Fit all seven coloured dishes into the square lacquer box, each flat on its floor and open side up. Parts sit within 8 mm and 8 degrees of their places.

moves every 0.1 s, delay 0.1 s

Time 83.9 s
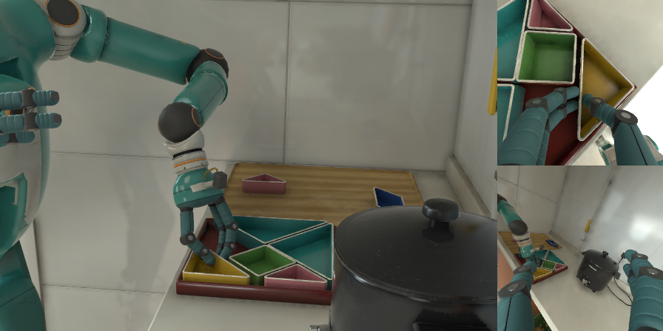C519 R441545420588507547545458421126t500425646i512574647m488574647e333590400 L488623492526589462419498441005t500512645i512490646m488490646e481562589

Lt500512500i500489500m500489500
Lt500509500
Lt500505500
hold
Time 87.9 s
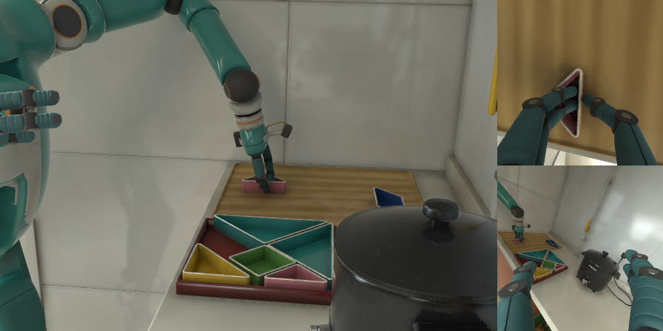C519 R441545420588507547545458421126t500425646i512574647m488574647e333590400 L512623580522596515491517402003t500510645i512489646m488491647e462524621

Lt500501500i500504500m500500499
L500498500t500495498i500503499m500505498
L500488500t500484491i500512494m500514493
L501476499t500473484i500519490m500521490
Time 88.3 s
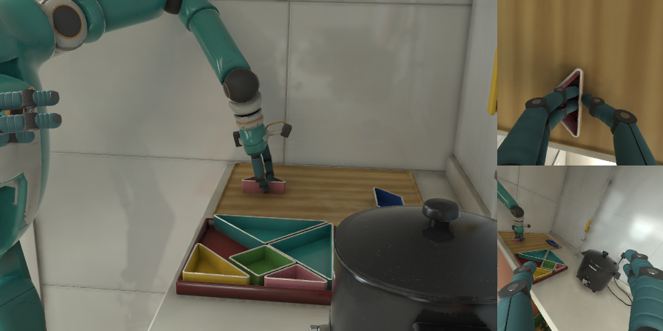C519 R441545420588507547545458421126t500425646i512574647m488574647e333590400 L512622580522596515491517402001t500509645i512491646m488492646e461523621

L500466498500501500500t500471481i500522488m500523487
L498464495500503500500t500472482i500521489
L496473485499509500500
L494487474499516500500
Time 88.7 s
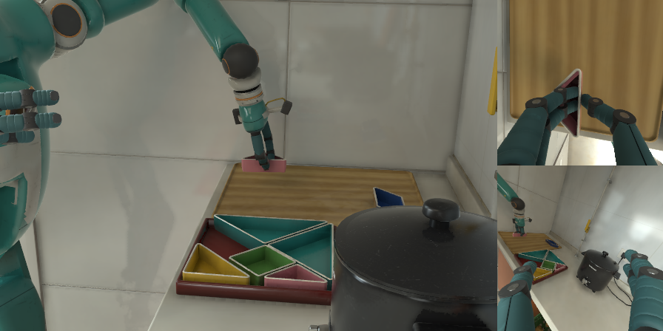C519 R441545420588506547545458421126t500425646i512574647m488574647e333590400 L511608577524596513485516402000t500508644i512491646m488493646e458513621

L493496469500519500500t500473483
L493500468500519500500
L493501468500519500500
L493501468499520500500
